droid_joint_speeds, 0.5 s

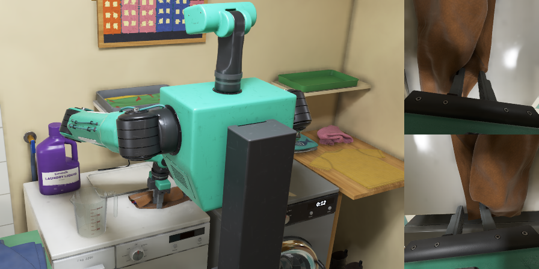R joints 54 37 -86 101 56 -77 -31, 507 -147 18, 2 1 -100, 99 13 2, 30. L joints 77 10 -118 90 70 -62 -2, 509 -8 15, 7 3 -100, -100 2 -7, 26. Torso joints 801. Base. Camera -1005 691 991, 80 -47 -38, -49 -87 5

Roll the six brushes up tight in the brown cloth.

[0.00, 0.00, 0.00, 0.00, 0.00, 0.00, 0.00, 0.73, 0.00, 0.00, 0.00, 0.01, 0.00, 0.00, 0.00, 0.74, 0.000, 0.000, 0.000, 0.000]
